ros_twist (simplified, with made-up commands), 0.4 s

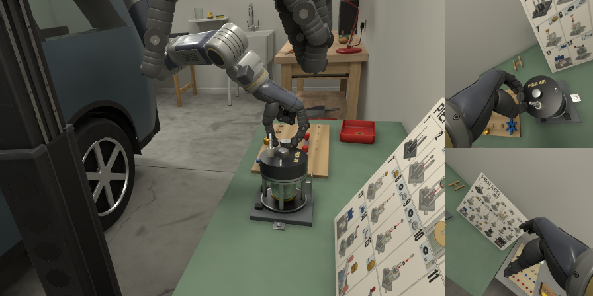R 368 -394 1248, 0 0 -100, 100 0 0, 96, tips 15 -12 123, 21 106 124, 4 106 125, -13 107 122, -28 104 102. L 447 22 994, -1 0 -100, -100 -9 1, 27, tips 16 -25 124, 23 -66 125, 6 -68 125, -10 -41 58, -22 -41 52. Base. Camera 387 -644 1288, -11 90 -42, 99 8 -8

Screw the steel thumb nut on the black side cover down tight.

right_twist: {linear: {x: 0.002, y: 0.000, z: 0.000}, angular: {x: 0.00, y: 0.00, z: 0.00}}
right_gripper: {position: 0.096}
right_thumb: {thumb_x: 0.000, thumb_y: 0.000, thumb_z: 0.000}
right_index: {index_x: 0.000, index_y: 0.000, index_z: 0.000}
right_middle: {middle_x: 0.000, middle_y: 0.000, middle_z: 0.000}
right_ring: {ring_x: 0.000, ring_y: 0.000, ring_z: 0.000}
right_little: {little_x: 0.000, little_y: 0.000, little_z: 0.000}
left_twist: {linear: {x: 0.003, y: 0.001, z: 0.000}, angular: {x: 0.00, y: -0.01, z: 1.91}}
left_gripper: {position: 0.027}
left_thumb: {thumb_x: -0.003, thumb_y: 0.000, thumb_z: 0.000}
left_index: {index_x: -0.001, index_y: -0.002, index_z: 0.000}
left_middle: {middle_x: 0.000, middle_y: 0.000, middle_z: 0.000}
left_ring: {ring_x: 0.000, ring_y: 0.002, ring_z: 0.011}
left_little: {little_x: 0.000, little_y: 0.001, little_z: 0.008}
cmd_vel: {linear: {x: 0.000, y: 0.000}, angular: {z: 0.000}}
